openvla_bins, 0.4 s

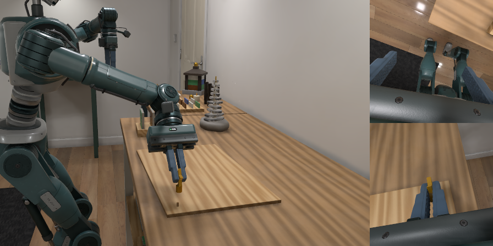R -13 118 768, 19 86 -48, -96 5 -29, 7. L -328 -257 1515, -2 97 25, 39 24 -89, 110. Base. Camera 387, 2 -97 -25

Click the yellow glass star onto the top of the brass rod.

159 91 174 129 84 117 0 128 128 128 128 128 128 255 128 128 128
